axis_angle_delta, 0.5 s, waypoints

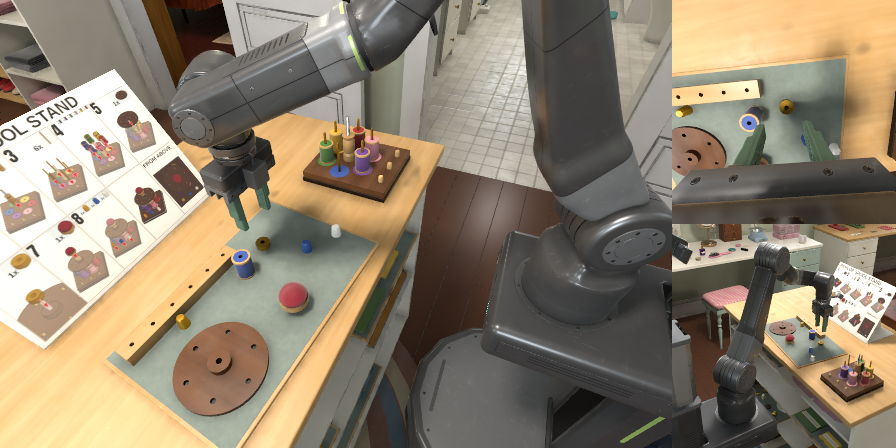R 577 147 107, 0 0 -100, -12 -99 0, 48. Base. Camera 225 498 541, 34 -62 -71, -90 -42 -6

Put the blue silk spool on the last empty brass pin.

position: 0.1 5.8 -2.7; rotation: 0.09 -0.13 -0.99 0.6
base: 0.0 0.0 0.0
